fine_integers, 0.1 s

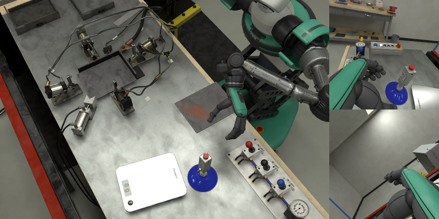R 504 -107 439, 55 83 -12, 83 -52 20, 96, tips 15 -12 123, 21 106 124, 4 106 125, -13 107 122, -28 104 102. L 584 328 174, 72 9 -69, 14 -99 1, 70, tips 15 -5 125, 21 -89 125, 4 -89 125, -12 -90 122, -28 -92 108. Camera 1019 755 1200, -26 -48 -84, -86 52 -3
50378,-10702,43916,-16837,-11389,-16708,9600,1493,-1201,12307,2112,10563,12425,394,10631,12533,-1255,10666,12163,-2813,10435,10223,58386,32755,17352,-28405,-2101,-12162,6962,1515,-451,12457,2100,-8922,12509,410,-8904,12528,-1243,-8980,12160,-2751,-9155,10840

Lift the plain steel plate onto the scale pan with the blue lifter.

50387,-10704,43905,-16836,-11389,-16710,9600,1492,-1200,12307,2112,10562,12425,393,10631,12533,-1256,10666,12164,-2813,10435,10223,58955,33372,17405,-28348,-2283,-12133,6981,1529,-418,12456,2096,-8927,12506,408,-8922,12530,-1247,-8962,12160,-2750,-9152,10846
